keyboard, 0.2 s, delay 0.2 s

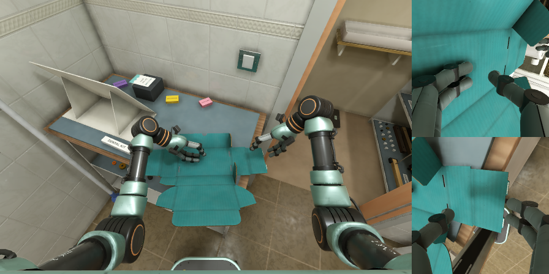R 216 582 393, -44 90 -1, 90 44 8, 70, tips 0 -44 145, 12 43 147, -12 43 147. L -27 615 389, 74 67 -2, 67 -74 -3, 20, tips 0 19 146, 12 -18 147, -12 -18 147. Base. Head 0 52. Camera 657, 0 79 62, 100 0 0

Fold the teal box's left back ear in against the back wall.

R> a14 f17 L> z20
